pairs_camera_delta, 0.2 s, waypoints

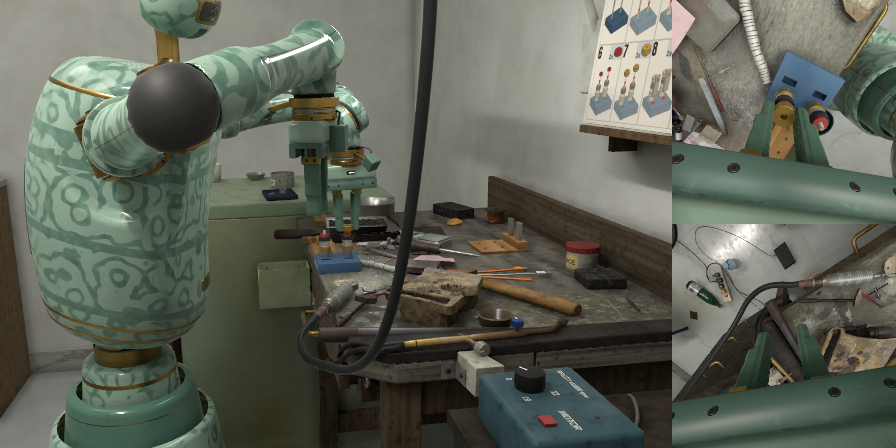R -27 -28 951, 3 98 22, 21 -22 95, 28. L 22 0 1326, 2 98 22, -94 9 -34, 22. Base. Camera 376, -2 -98 -22

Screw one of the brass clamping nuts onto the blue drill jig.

R: position x=+0 y=+0 z=+0 | L: position x=+0 y=-1 z=+0 rotation rx=+0.7 ry=+27.3 rz=+6.1 grip=-6 | base forward=+0 left=+0 turn_left=+0.0
